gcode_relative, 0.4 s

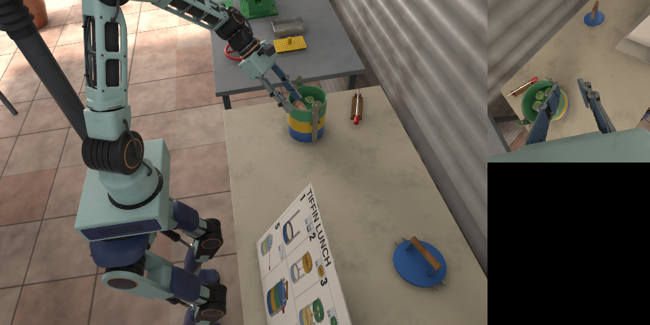R 491 217 220, 53 -37 -77, -59 -80 -2, 45. Base. Camera 354 -597 945, -3 64 -77, 99 -10 -12

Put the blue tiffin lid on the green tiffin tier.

G91 G1 X11.5 Y-80.6 Z12.5 A5.0 B-2.1 C-4.9 S44.6
